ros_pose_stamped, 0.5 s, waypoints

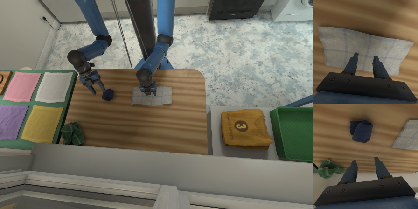R 497 -191 288, 40 14 -91, -34 94 0, 51. L 459 108 181, 2 0 -100, -1 100 0, 44. Base. Camera 812 276 1028, -31 -14 -94, -8 99 -12
right_pose: {position: {x: 0.4973, y: -0.1913, z: 0.2883}, orientation: {x: -0.170, y: 0.962, z: 0.037, w: 0.213}}
right_gripper: {position: 0.0509}
left_pose: {position: {x: 0.4586, y: 0.1083, z: 0.1805}, orientation: {x: -0.006, y: 1.000, z: 0.002, w: 0.010}}
left_gripper: {position: 0.0438}
base: {forward: 0.0000, left: 0.0000, turn_left: 0.000}

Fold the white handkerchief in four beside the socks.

left_pose: {position: {x: 0.4588, y: 0.1090, z: 0.1511}, orientation: {x: -0.009, y: 1.000, z: 0.001, w: -0.001}}
base: {forward: 0.0001, left: 0.0002, turn_left: 0.000}
